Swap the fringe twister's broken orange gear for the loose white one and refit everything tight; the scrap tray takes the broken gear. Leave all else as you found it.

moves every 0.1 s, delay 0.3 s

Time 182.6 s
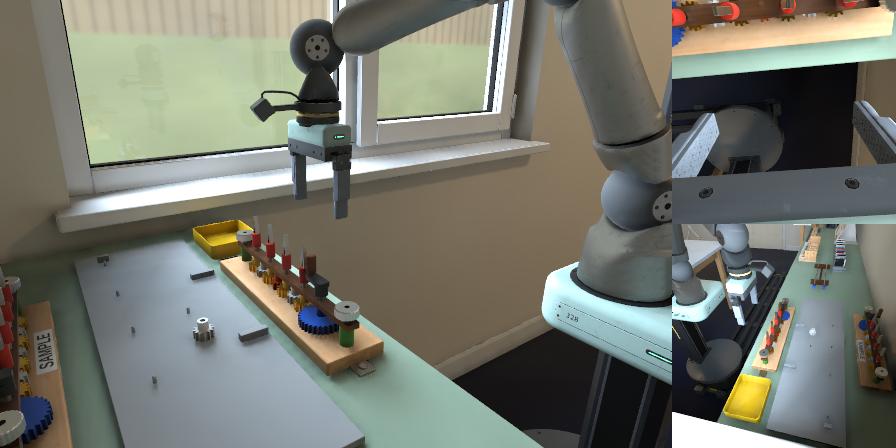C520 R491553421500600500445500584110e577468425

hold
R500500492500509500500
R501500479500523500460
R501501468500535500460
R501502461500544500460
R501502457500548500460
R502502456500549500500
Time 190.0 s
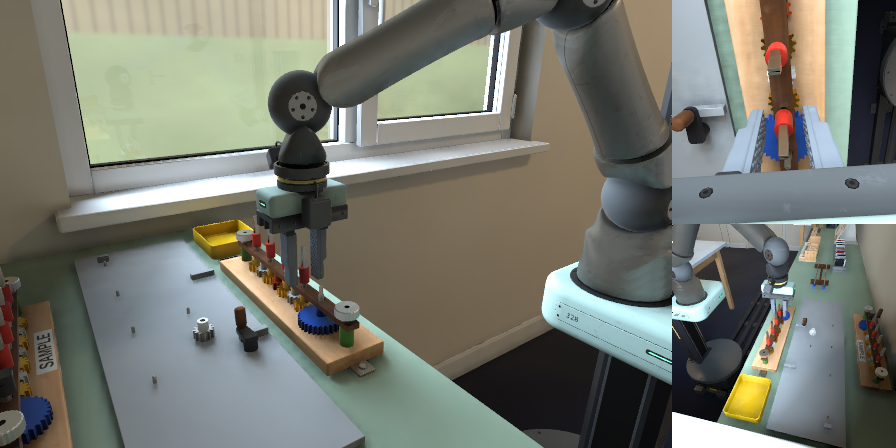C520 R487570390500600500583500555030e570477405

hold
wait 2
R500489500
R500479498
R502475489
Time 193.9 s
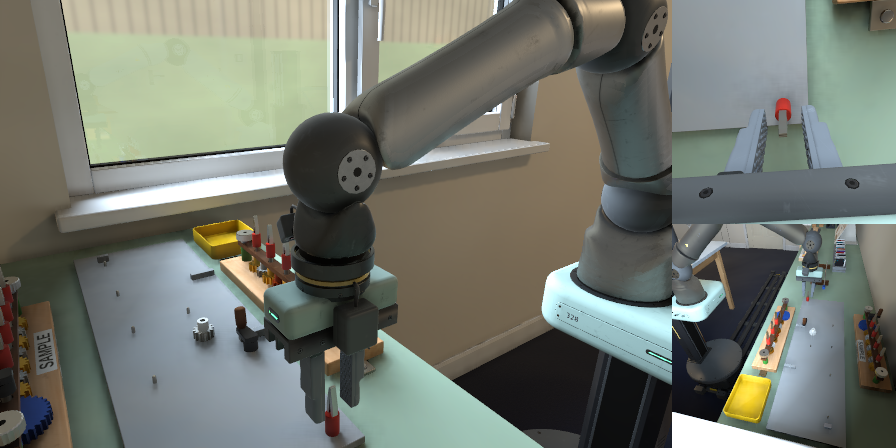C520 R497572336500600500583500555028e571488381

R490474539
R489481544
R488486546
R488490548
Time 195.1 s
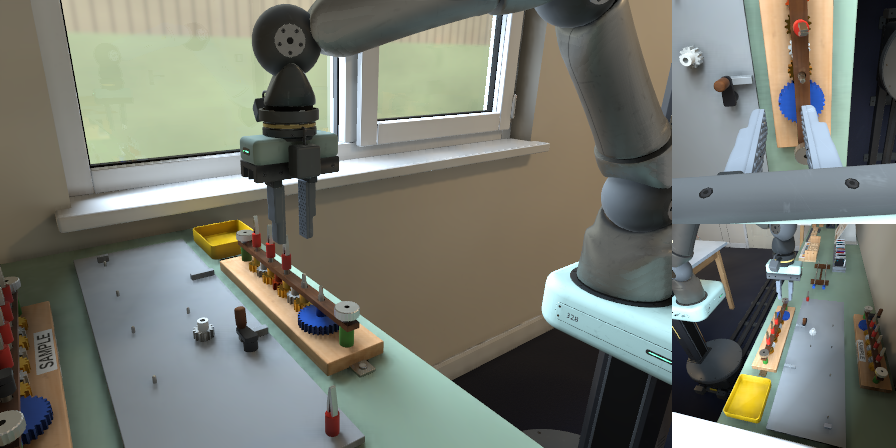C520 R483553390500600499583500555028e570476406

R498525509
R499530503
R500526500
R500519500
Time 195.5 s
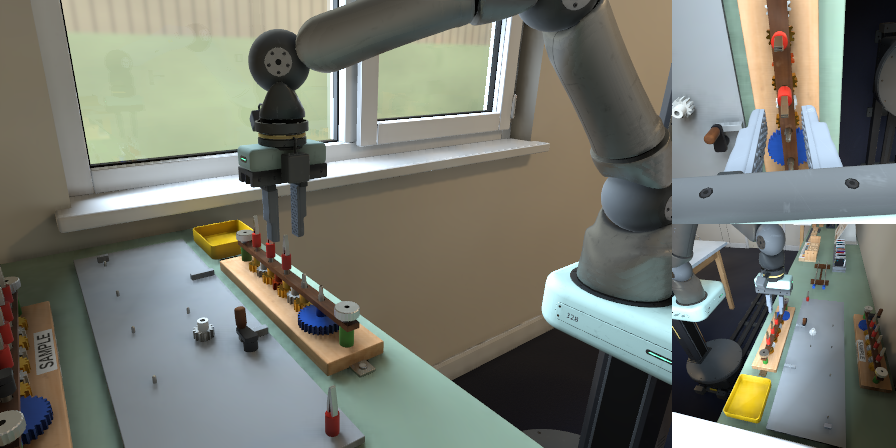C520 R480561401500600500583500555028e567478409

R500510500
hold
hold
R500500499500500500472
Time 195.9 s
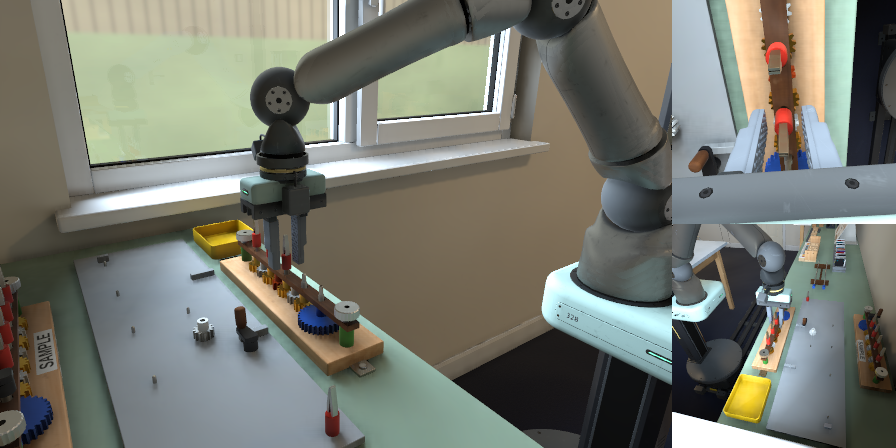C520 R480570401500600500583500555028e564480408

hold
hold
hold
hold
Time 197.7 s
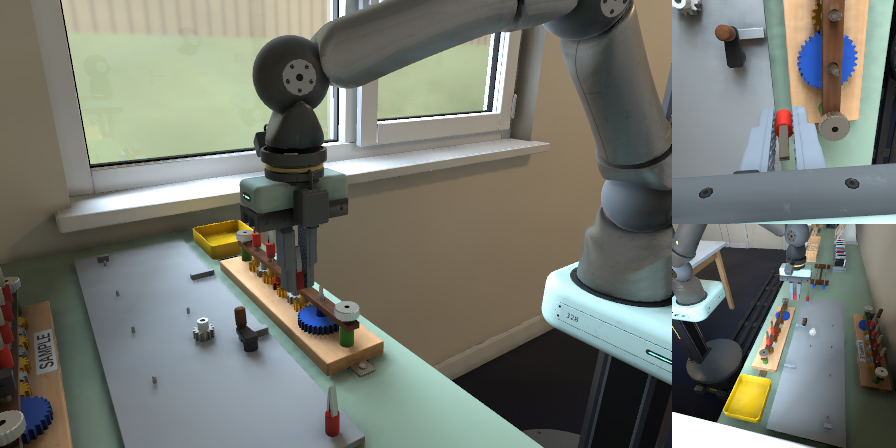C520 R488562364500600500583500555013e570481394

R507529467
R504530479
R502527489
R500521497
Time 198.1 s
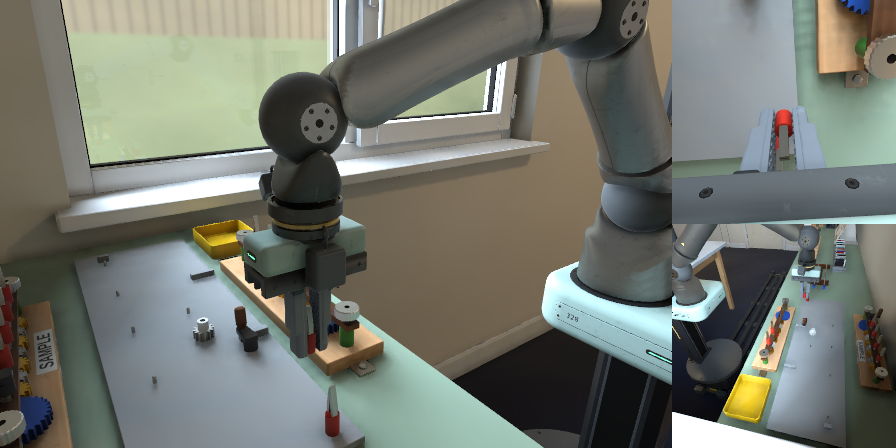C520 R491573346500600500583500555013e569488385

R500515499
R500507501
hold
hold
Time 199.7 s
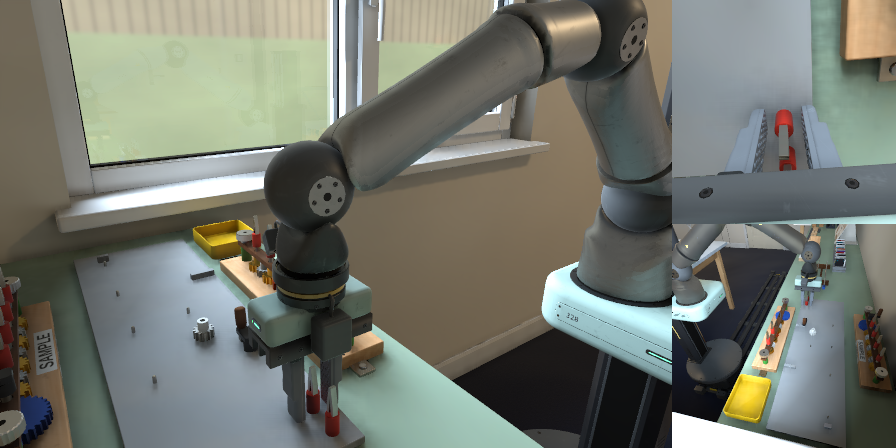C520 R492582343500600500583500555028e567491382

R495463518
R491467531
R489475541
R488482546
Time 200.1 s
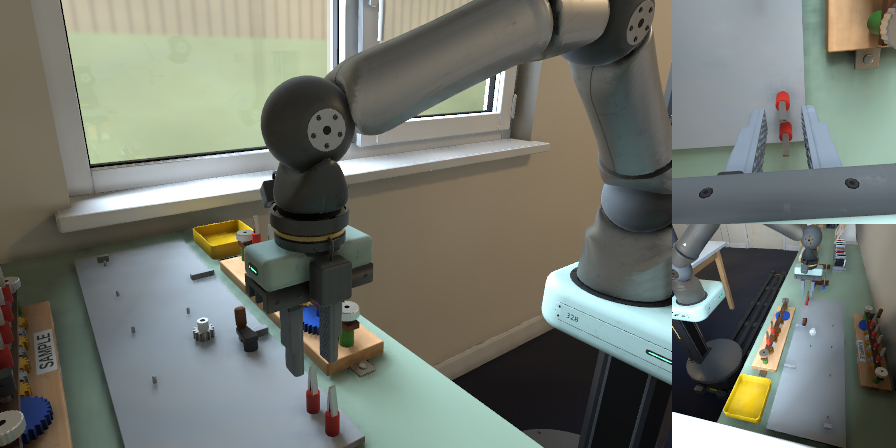C520 R491566345500600500583500555028e570485387

R487487549
R486489550
R486493549
R486496550
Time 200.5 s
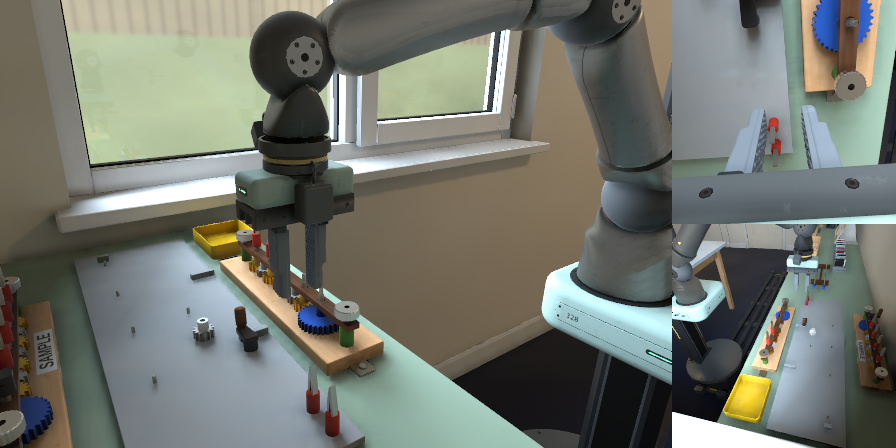C520 R486555364500600500583500555028e570480396

R486498550
R487500550
R487503549
R487507547
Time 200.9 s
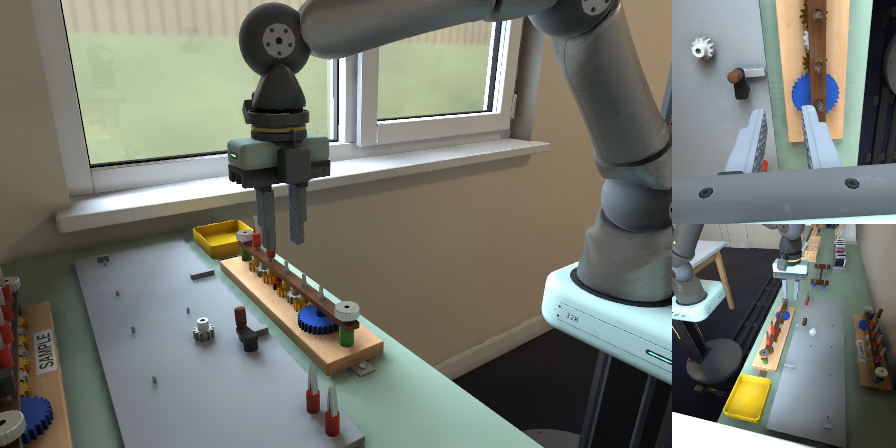C520 R480552386500600500583500555028e567479405

R489512537
R493517525
R497525512
R499530504
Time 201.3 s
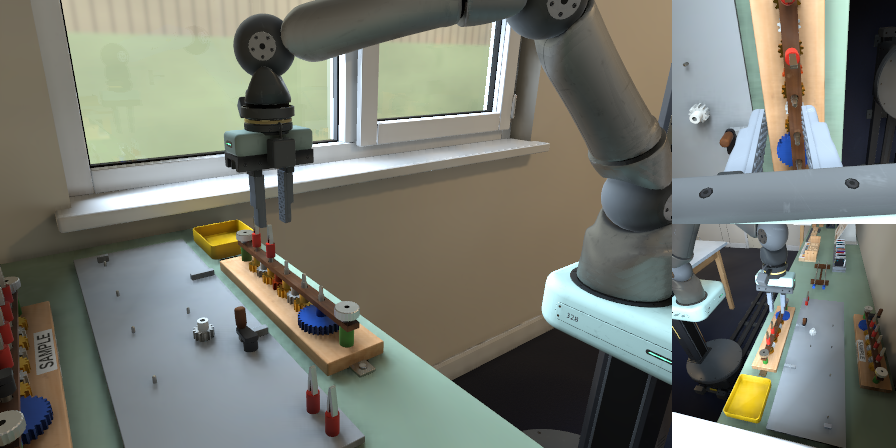C520 R474555407500600500583500555028e562480412

R500527500
R500520500
R500511500
hold
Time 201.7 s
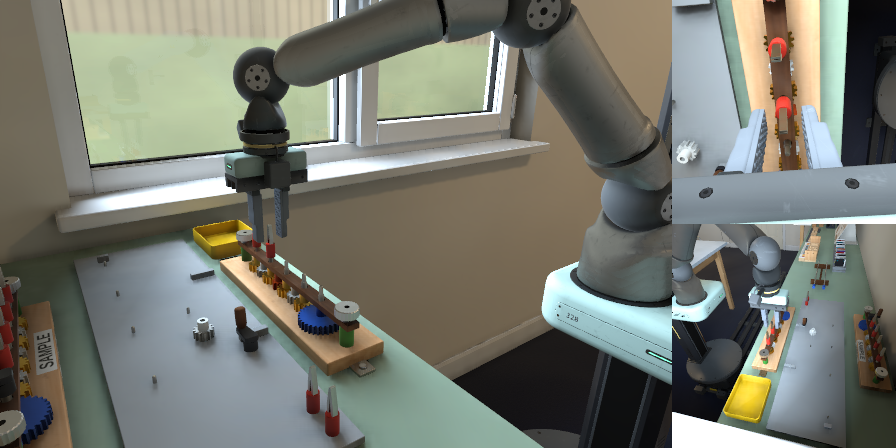C520 R473566412500600500583500555028e559483412

hold
R500500500500500500472
hold
hold
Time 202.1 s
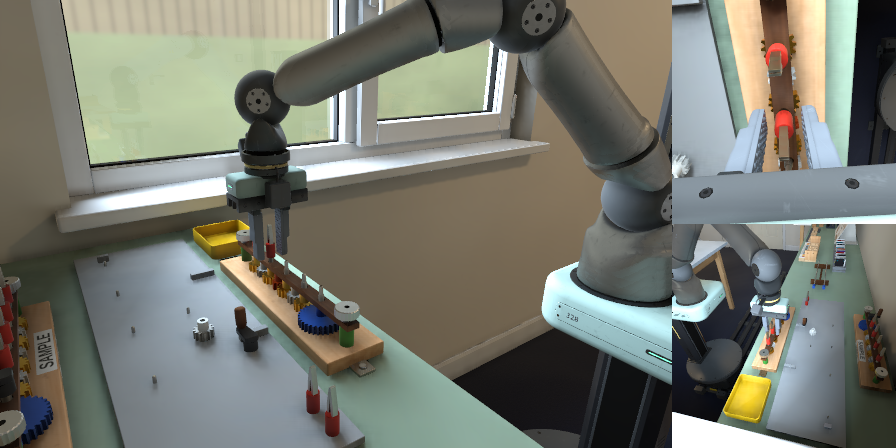C520 R472570412500600500583500555028e559484412

hold
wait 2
R501488499
R501478496
R503475485
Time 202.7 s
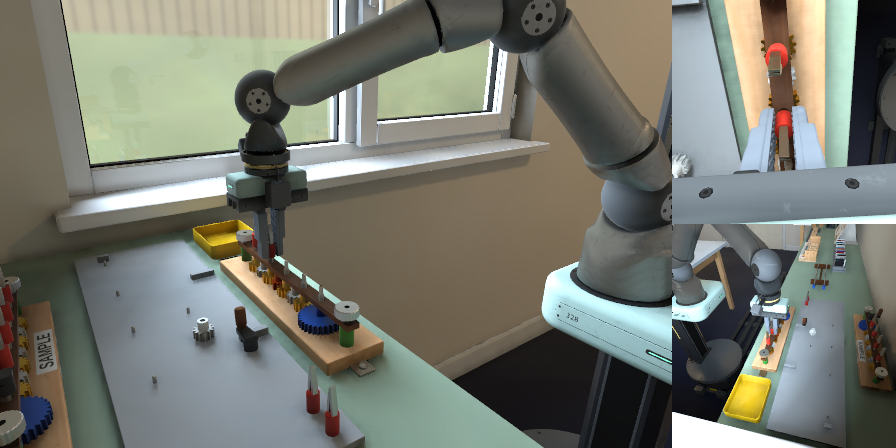C520 R472570412500600500583500555013e559484412

R506484472
R509490460
R511494453
R511500450
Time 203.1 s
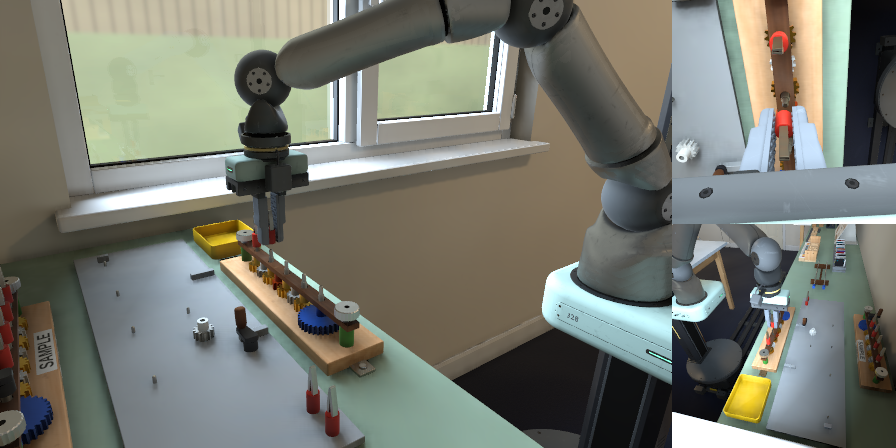C520 R473562407500600500583500555013e562481410

R511503450
R511506450
R511509450499500500500
R511513451
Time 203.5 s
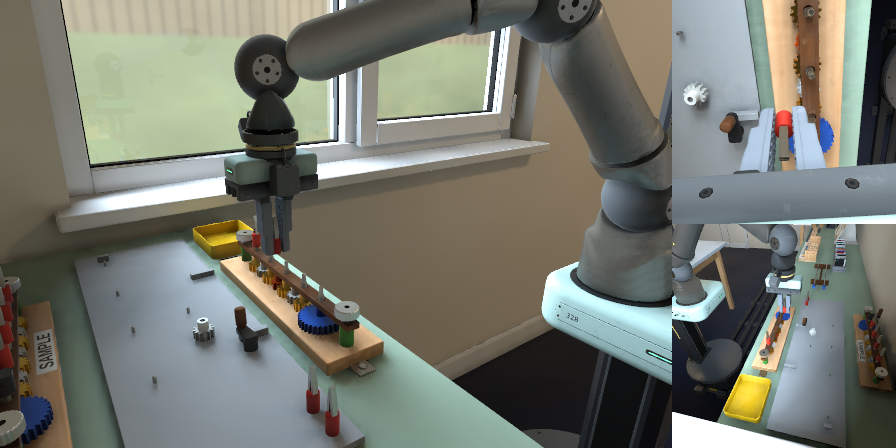C520 R478560387500600501583500555013e565481402

R510517453
R509524458
R508529464
R505530476
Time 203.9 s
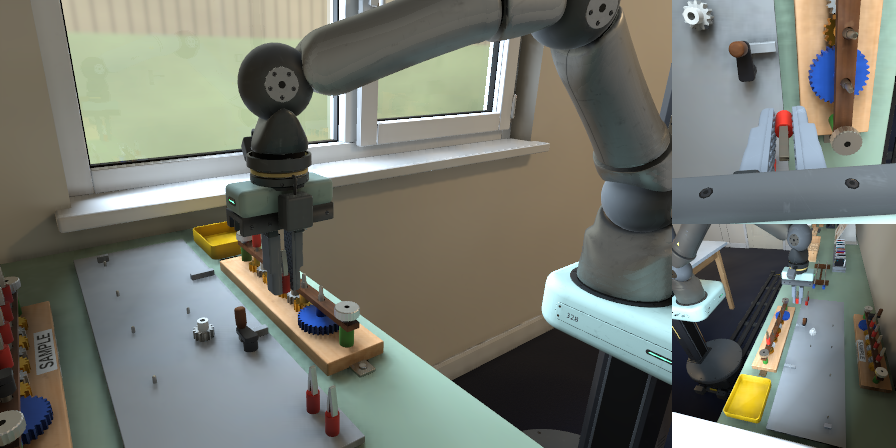C520 R483565365500600500583500555013e566485392

R503528488
R502523495
R501516498
R500508500
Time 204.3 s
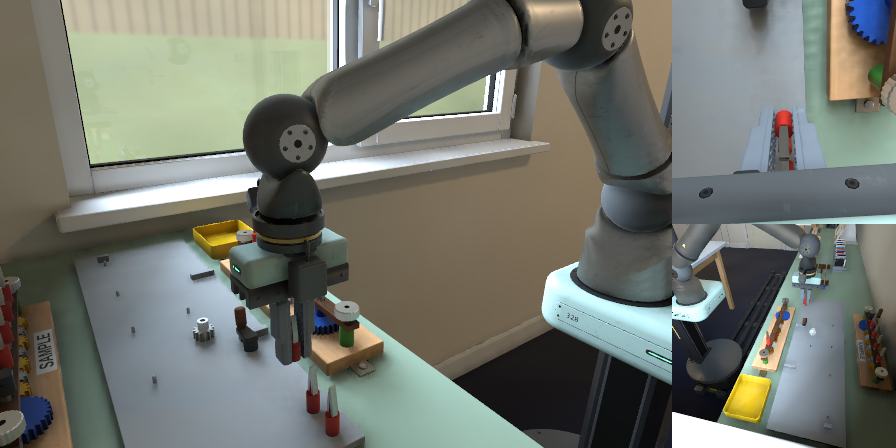C520 R486577352500600500583500555013e565490386

hold
hold
R499501501500500500515
R499500501
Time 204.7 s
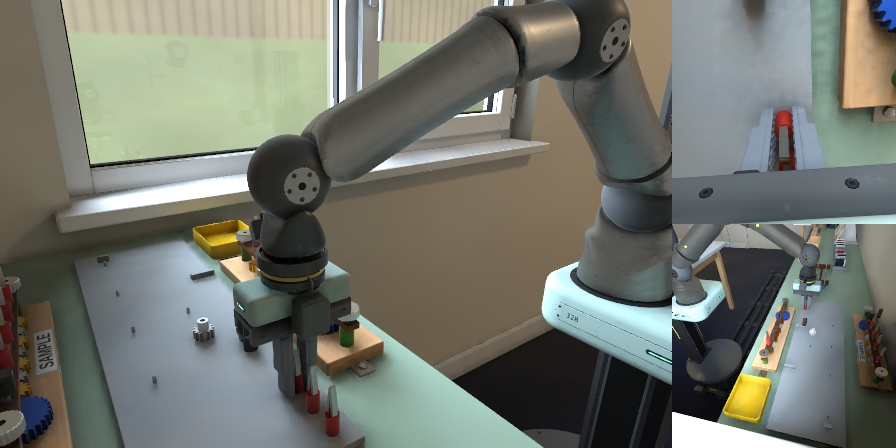C520 R487583351500600500583500555013e564492385

hold
hold
hold
hold
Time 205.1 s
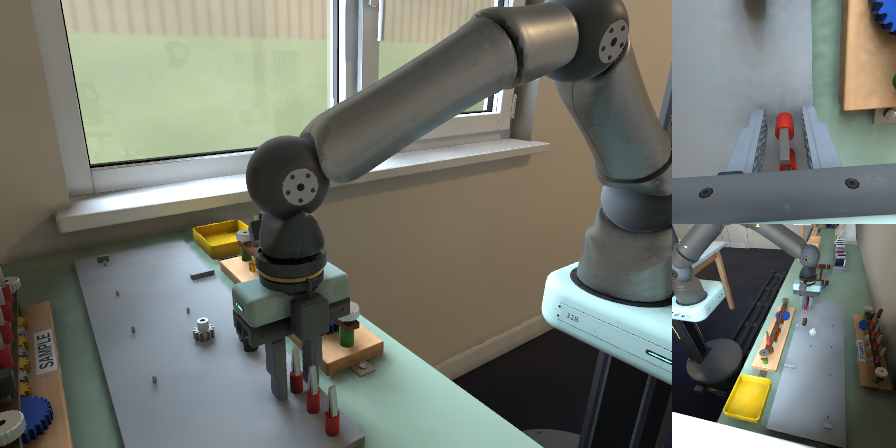C520 R487583351500600500583500555028e564492385

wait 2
R500485500
R500469500
R500461503
R498460507
R494463521
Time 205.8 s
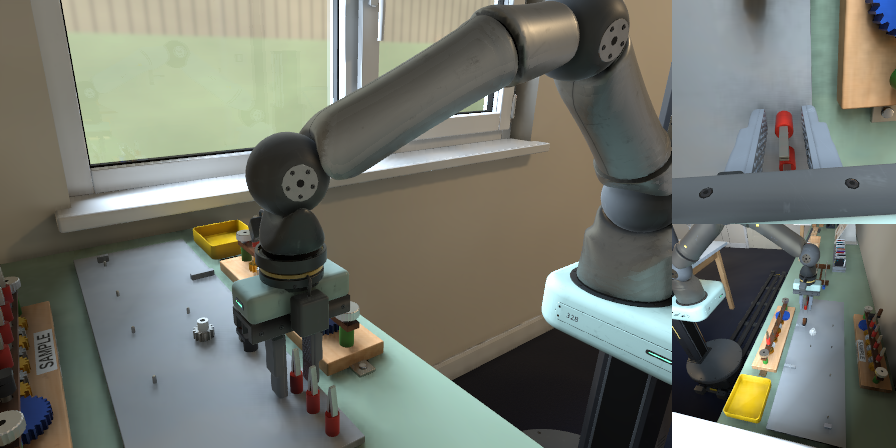C520 R487578351500600500583500555028e565490386

R490468534
R487476544
R486482547
R486487549
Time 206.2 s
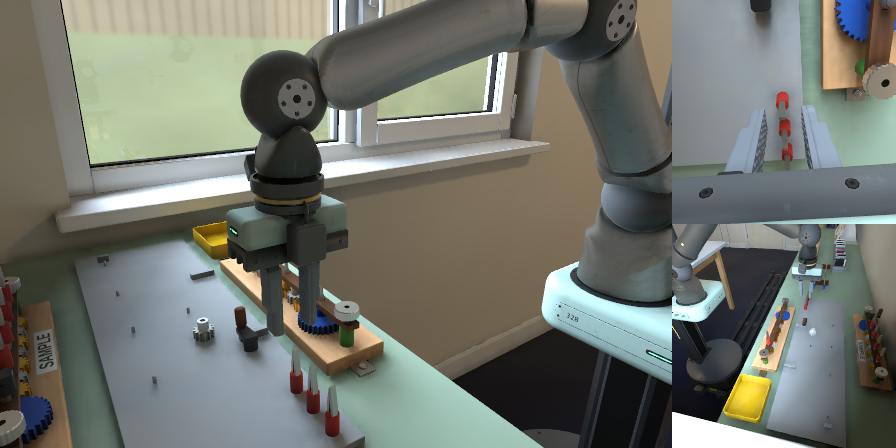C520 R485562357500600500583500555028e567484392

R486491550
R485494551
R485495551
R485498551
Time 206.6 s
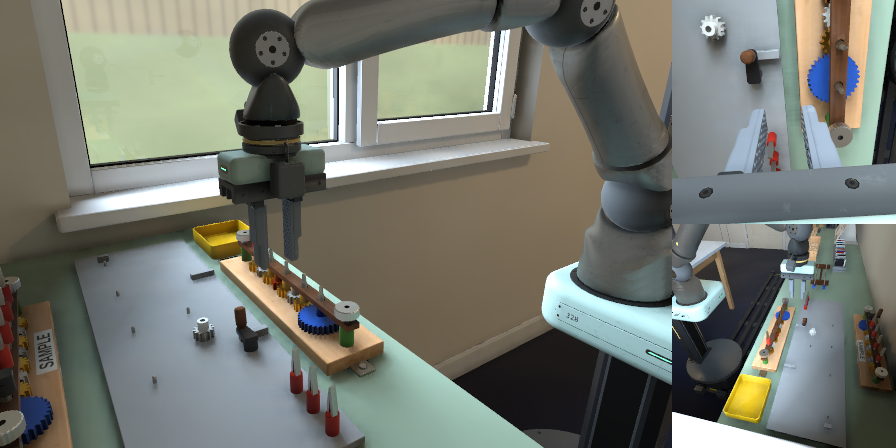C520 R479554378500600500583500555028e565482401

R485500551
R485503551
R486506549
R489511540
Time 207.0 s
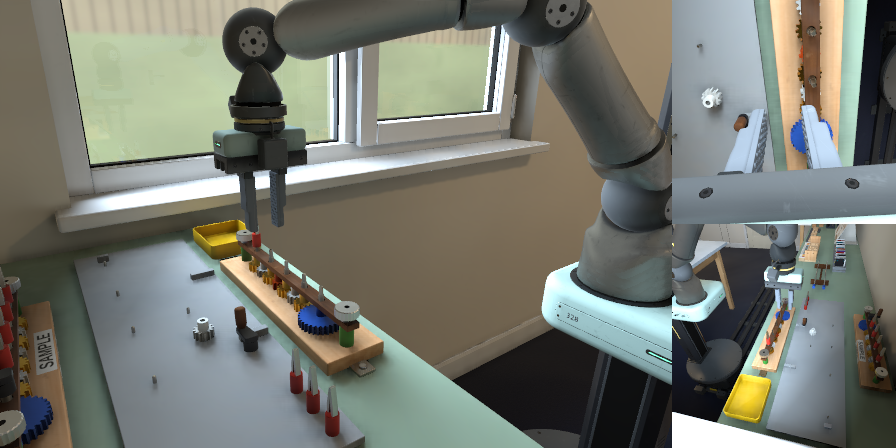C520 R472552401500600500583500555028e560483410

R492516528
R496525514
R499531504
R500528500
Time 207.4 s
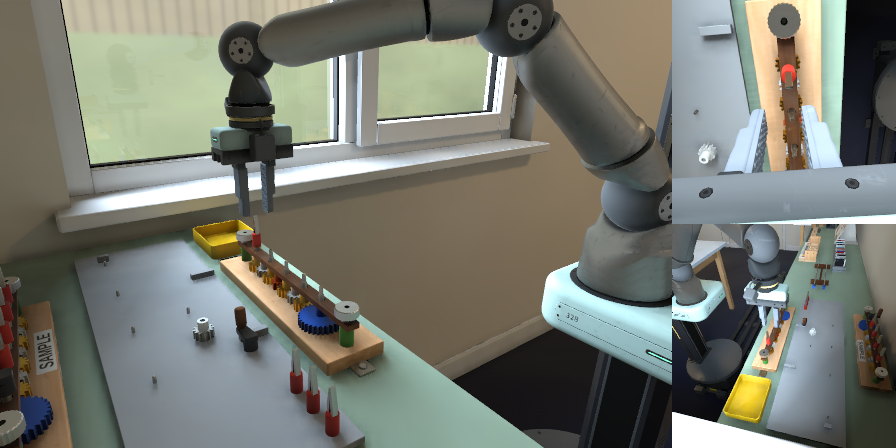C520 R466556420500600500583500555028e555486417

R500521500
R500511500
hold
hold
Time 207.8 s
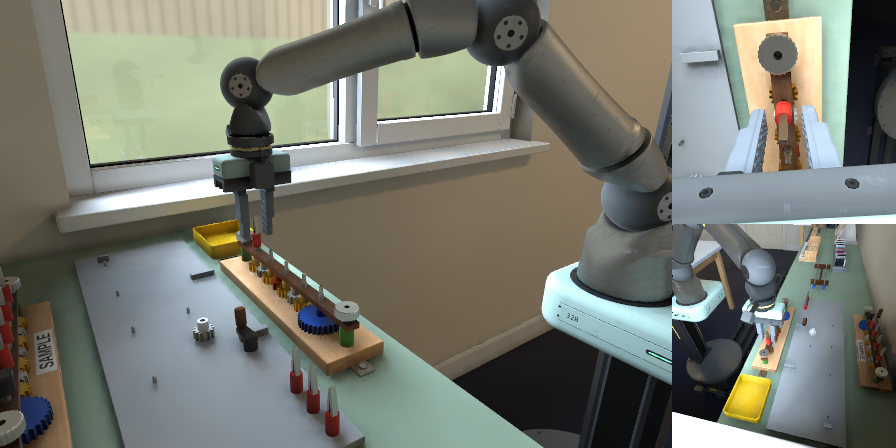C520 R465568423500600500583500555028e553488417

R500500500500500500472
hold
hold
hold
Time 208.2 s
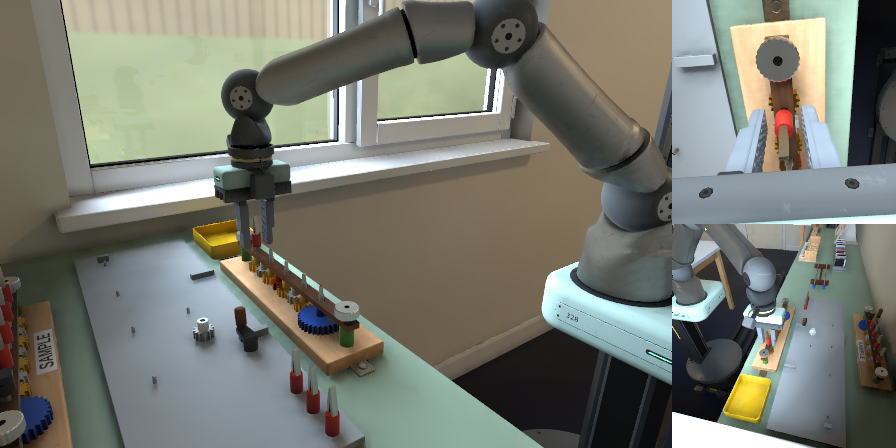C520 R465570423500600500583500555026e553489417

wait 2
R500488499
R501477496
R505474484
R508484470
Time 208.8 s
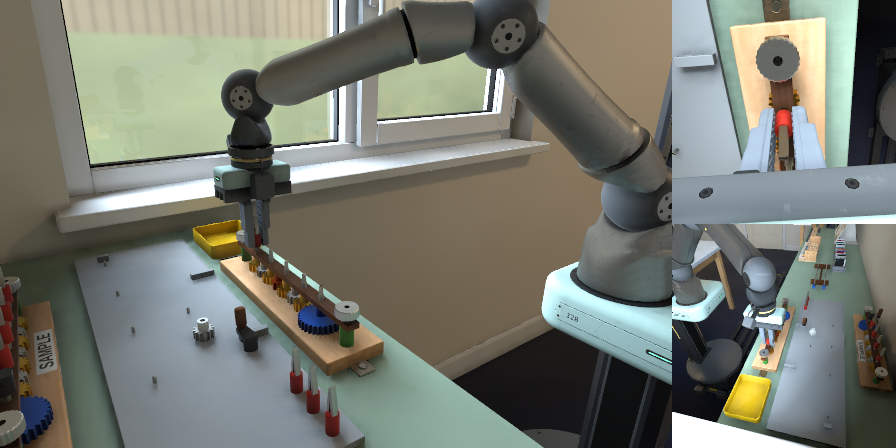C520 R465569423500600500583500555013e553488417

R510491457
R512495451
R513500448
R513502448
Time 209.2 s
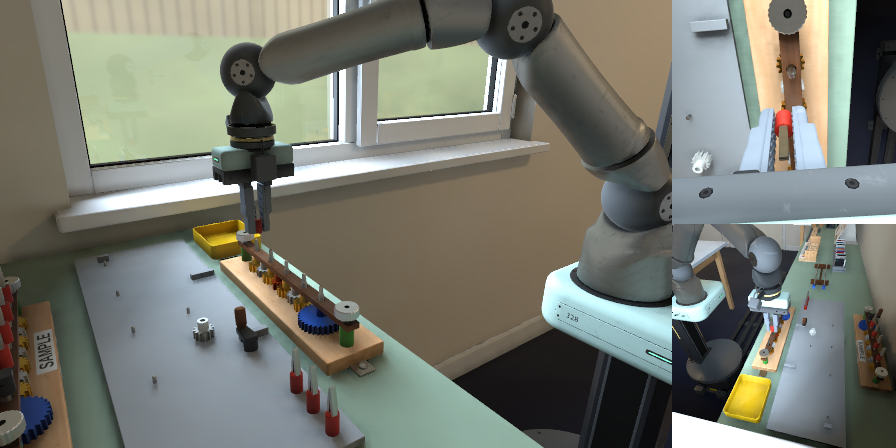C520 R468560411500600500583500555013e558485412

R512505448
R512508449
R512513450
R512517452
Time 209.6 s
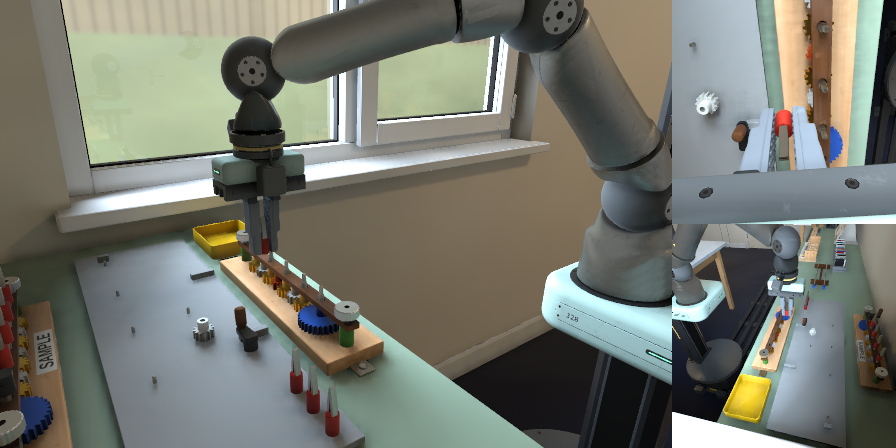C520 R474561388500600500583500555013e562484403

R511523455
R510528461
R507531473500500500500
R503529485
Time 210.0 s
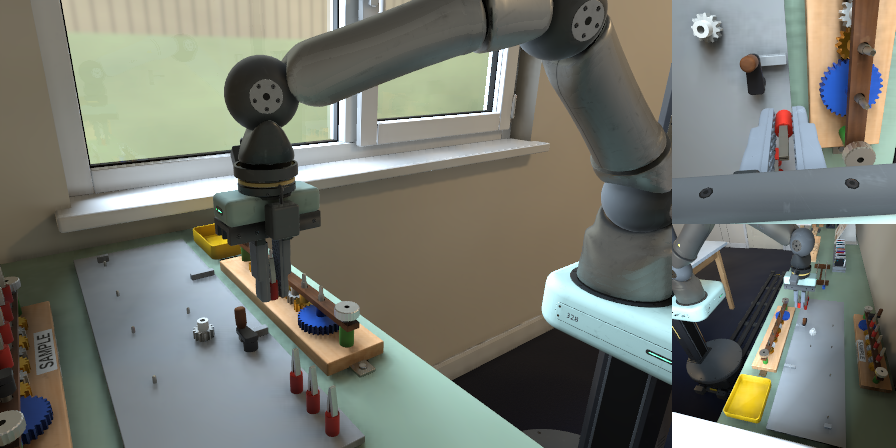C520 R480568366500600500583500555013e563487393

R501523494
R500516499
R500509501
hold
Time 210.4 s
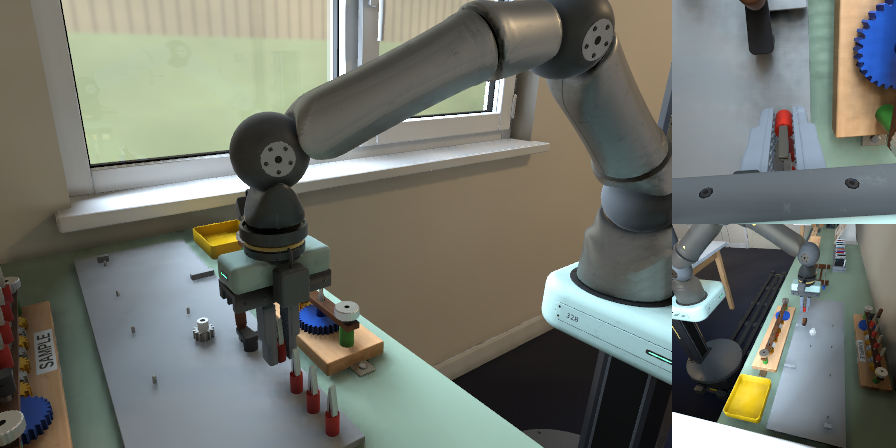C520 R482581358500600500583500555013e562492388

hold
R500500500500500500515
hold
hold
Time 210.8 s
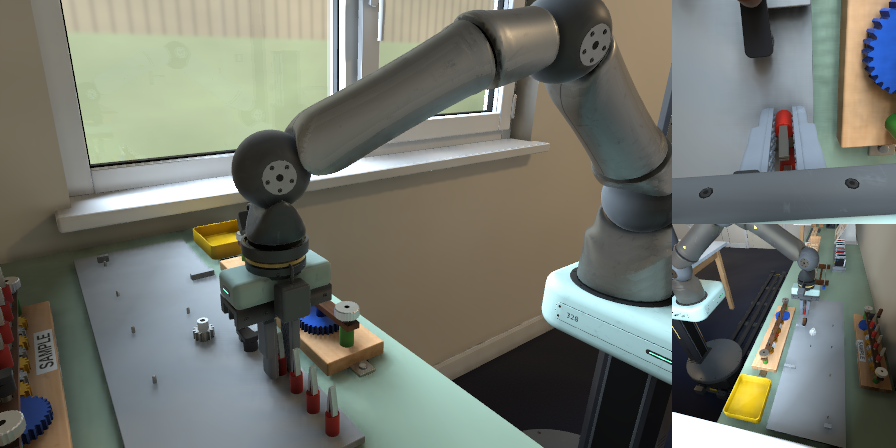C520 R482583358500600500583500555013e561492388

hold
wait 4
R500485500
R500470500500502500500
R503463502500511500500
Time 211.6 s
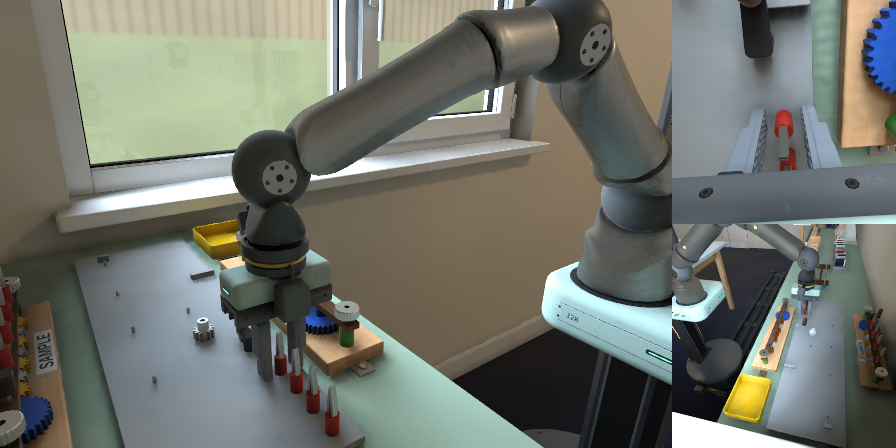C520 R482583358500600500583500555028e561492388

R506465504500522500512
R516470508500536500500
R526479514500547499500
R533490517500552499500
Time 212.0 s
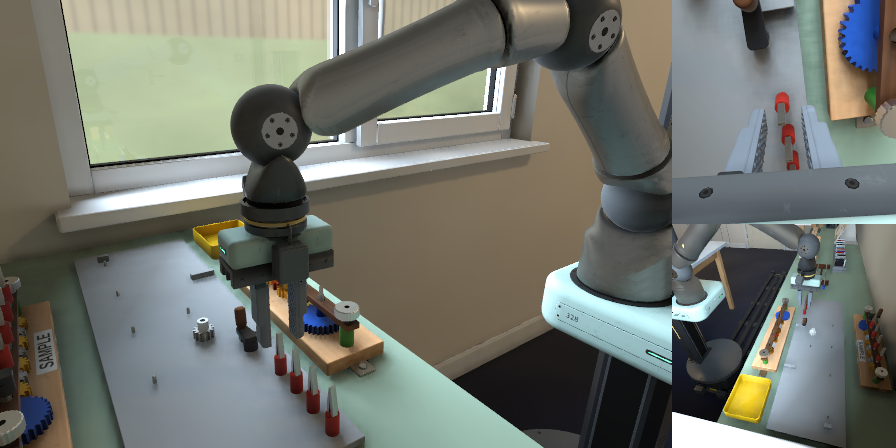C520 R483568359500600500592501540037e566487389

R534499518501552500500
R527509514501545500500
R517516510500534500500
R508520505500519499500
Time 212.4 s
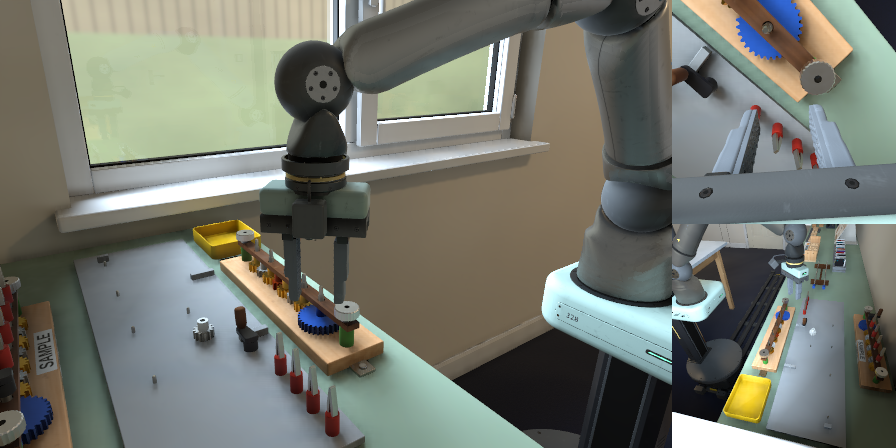C520 R496563366500600500594500466040e579477390

R503518501
R500511500
R500503500
hold
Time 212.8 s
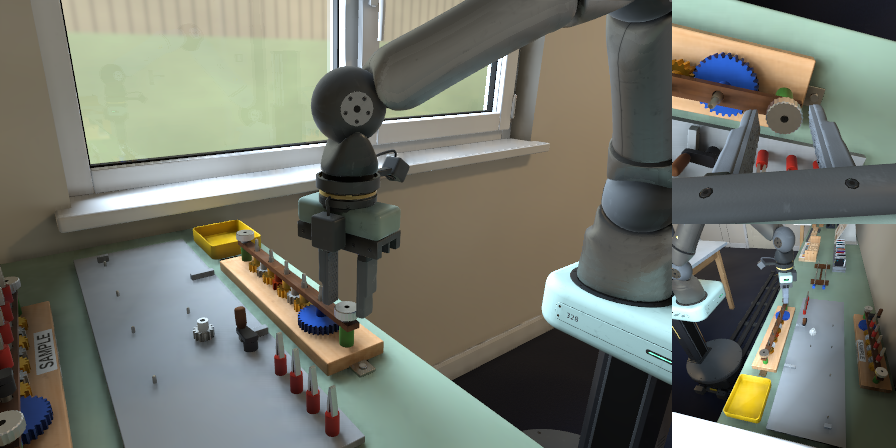C520 R501570369500600500578500437040e582476388

hold
R500500500500500500460
hold
R500500500
hold
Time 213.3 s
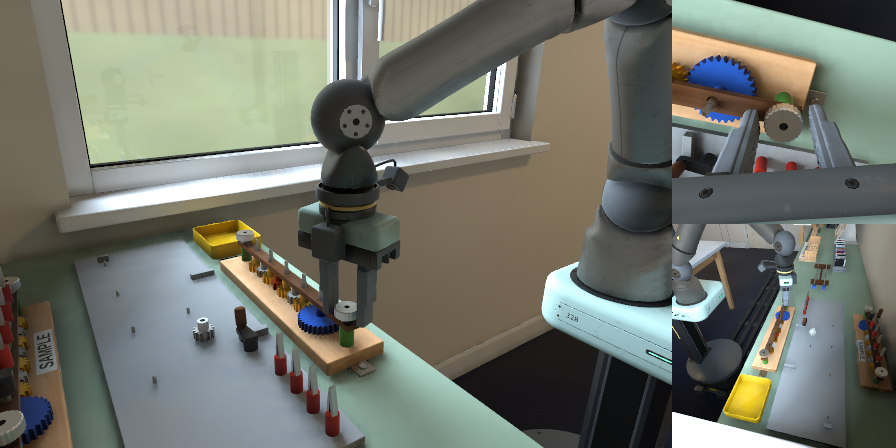C520 R501571369500600500578500438040e582477388

R500500500500487500500
R500500500500465500500
R500500500500450500500
R500500500500446500500
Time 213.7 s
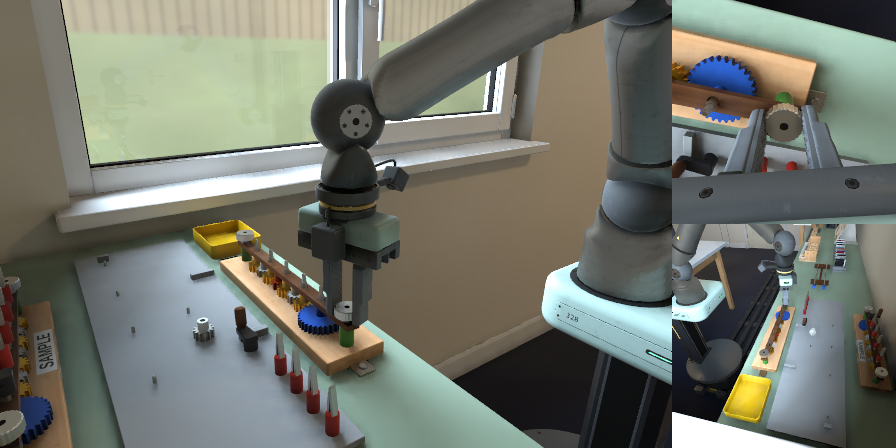C520 R501571369500600500580500440028e581476388

R500500500500446500500
R500500500499446500500
R500500500499445500500
R500500500500445500500
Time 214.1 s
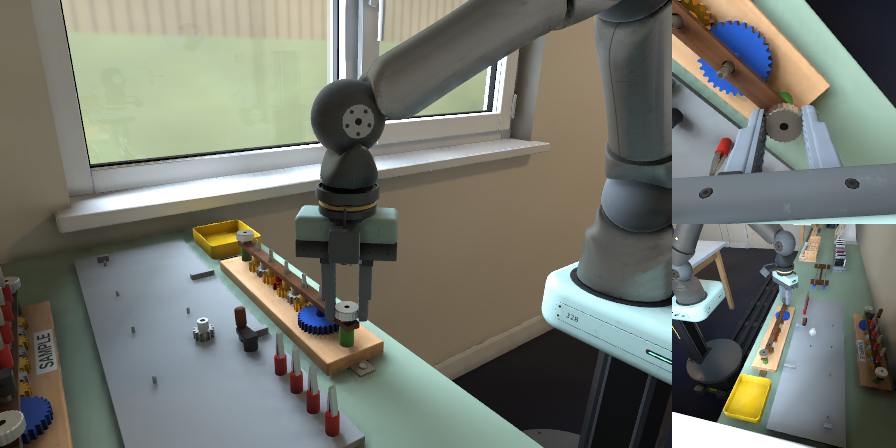C520 R501571369500600500600500509028e579475394

R500500500500445500500
R500500500500446500500
R500500500500446500500
R500500500500446500500
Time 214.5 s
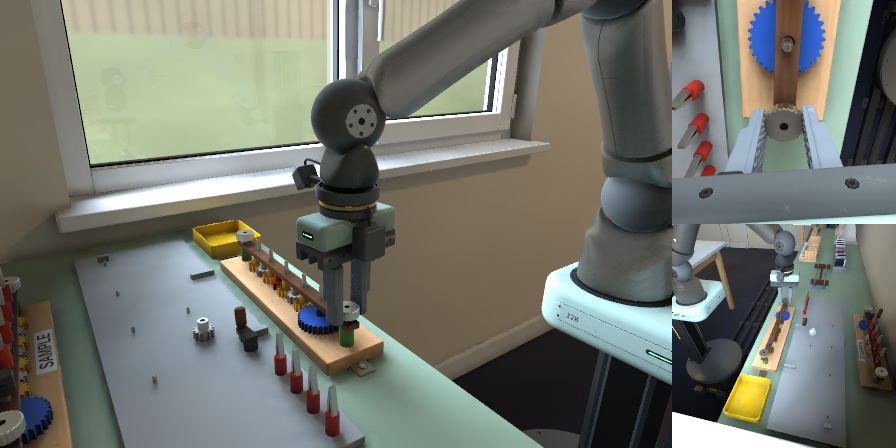C520 R501571369500600500560500580028e577474399

R500500500500446500500
R500500500500445500500
R500500500500445500500
R500500500500445500500
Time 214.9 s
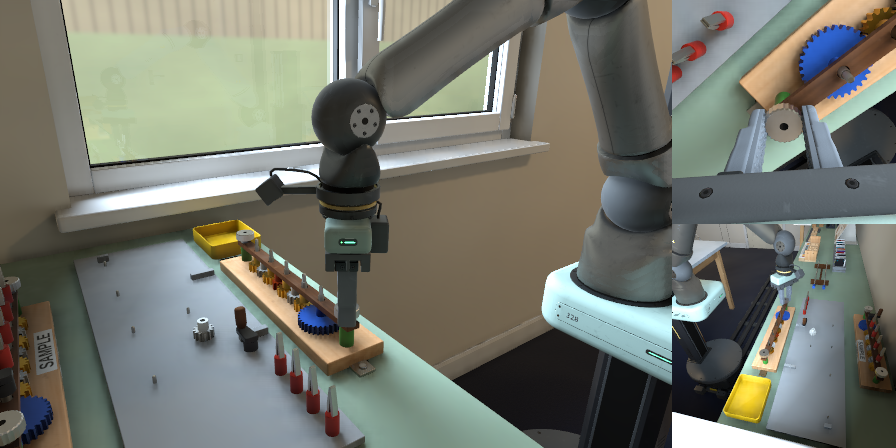C520 R501571369500600500482500598028e575474404

R500500500500446500500
R500500500500446500500
R500499500500445500500e492502515
R500499500500445500500
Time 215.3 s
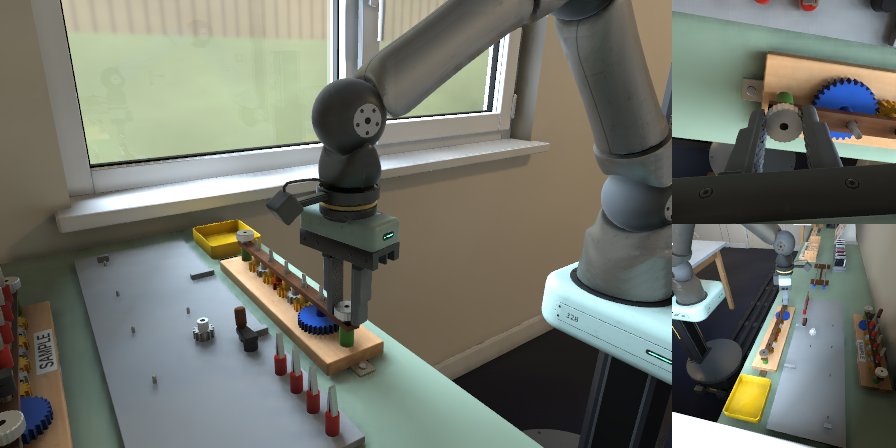C520 R501571369500600500414500552028e572474409

R500499500500446500500
R500499500500446500500
R500499500500445500500
R500499500500445500500
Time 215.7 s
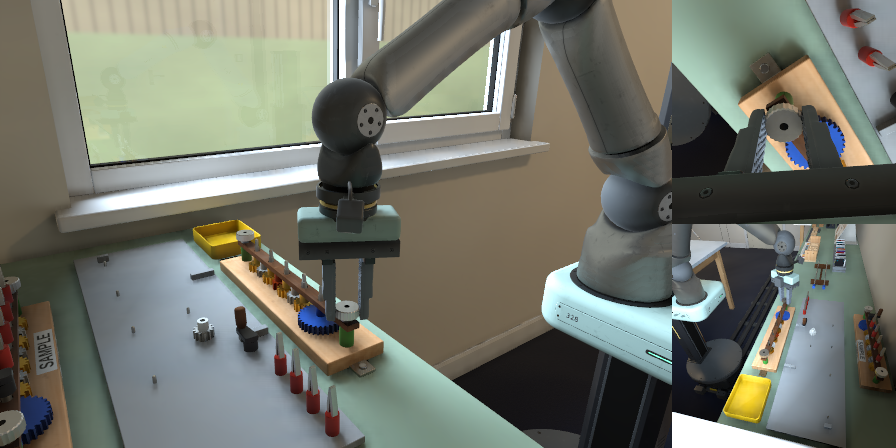C520 R501571369500600500404500471028e569475415

R500499500500446500500
R500499500500446500500
R500499500500458500510
R500499500500480500500
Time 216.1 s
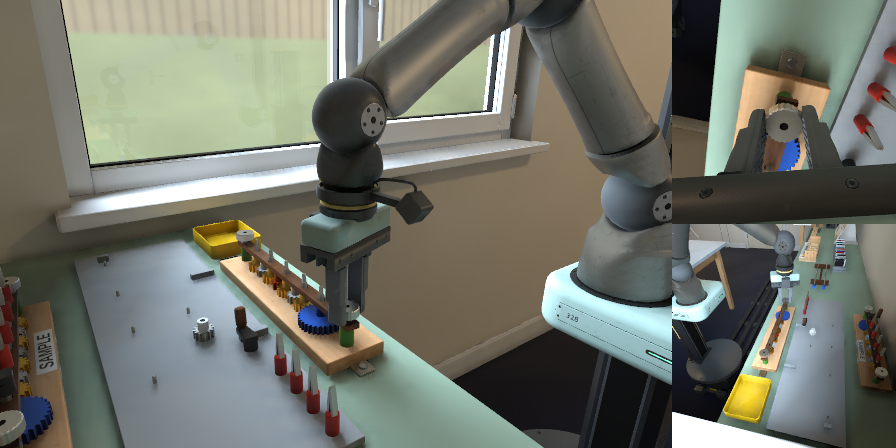C520 R501571369500600500457500410028e566476421

hold
hold
R500501500500513500500
R500501500500535500500
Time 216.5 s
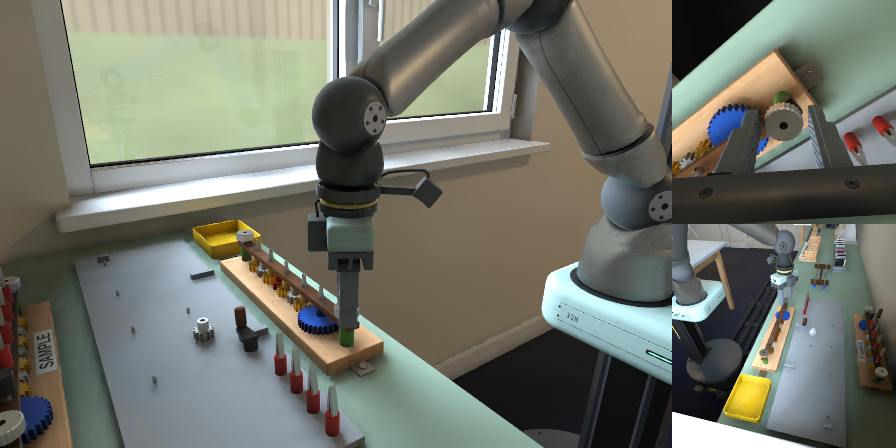C520 R501571369500600500504500400038e564477423

R500500500500549500500
R500500500500553500500
R500500500500554500500
R500500500500555500500
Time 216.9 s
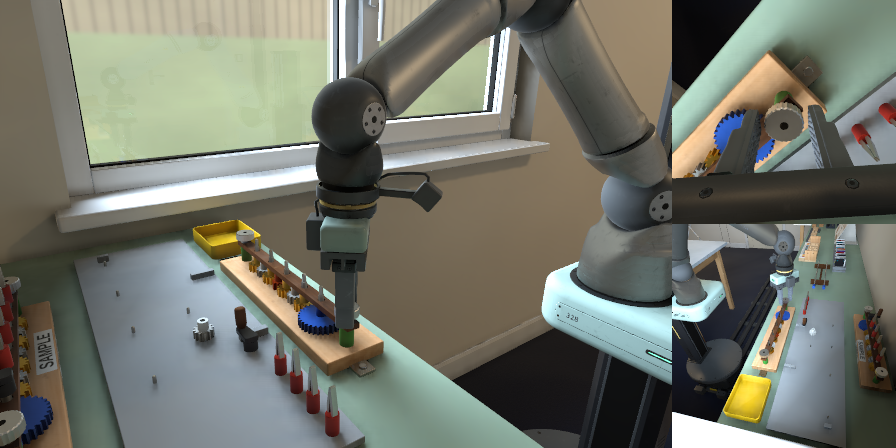C520 R501571369500600500470500405038e566476420

R500500500500555500500
R500500500500555499500
R500500500500554499500
R500500500500554500500
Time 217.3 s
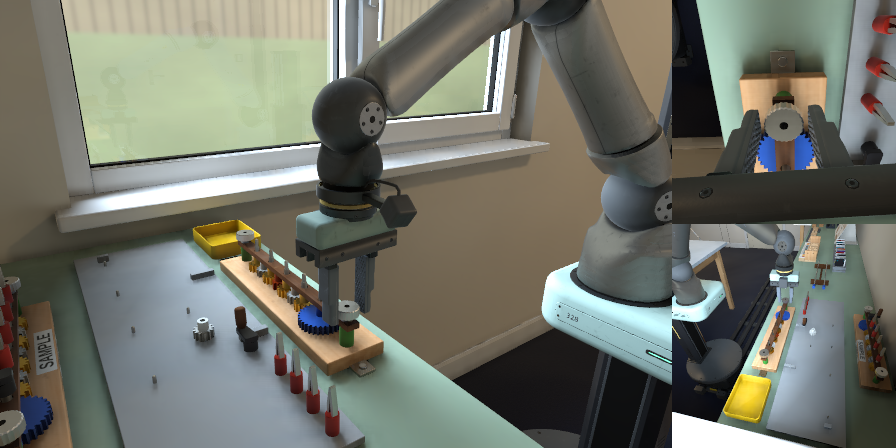C520 R501571369500600500409500458038e569474415

R500499500500554500500
R500499500500554500500
R500500500501555500500
R501501500501555500500
